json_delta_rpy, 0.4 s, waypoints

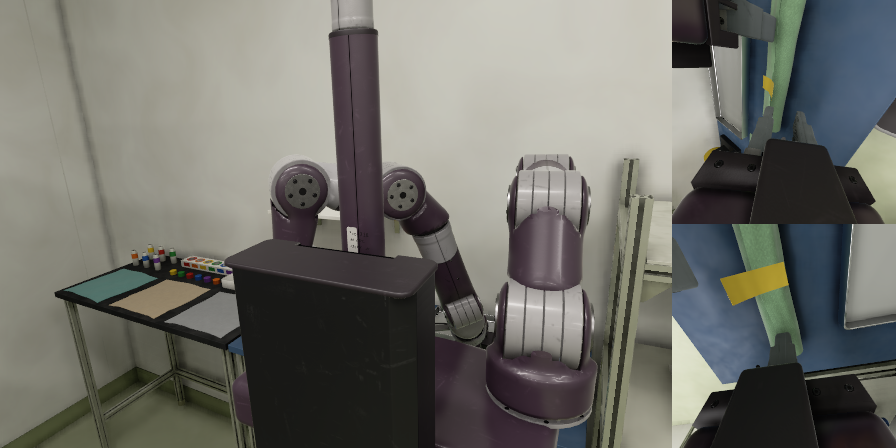R 466 -135 876, 1 0 -100, 100 0 1, 0. L 392 -34 902, 58 0 -82, -82 0 -58, 30. Base. Camera -503 -240 1480, 82 51 -27, 51 -86 -6

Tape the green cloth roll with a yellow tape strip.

{"right": {"position": {"x": -1.4, "y": 21.3, "z": 10.4}, "rotation": {"roll": -0.1, "pitch": 0.0, "yaw": 0.0}}, "left": {"position": {"x": -7.5, "y": 54.5, "z": 22.9}, "rotation": {"roll": 0.1, "pitch": 12.5, "yaw": 0.3}, "grip": 0.42}, "base": {"forward": 0.0, "left": -0.1, "turn_left": 0.0}}
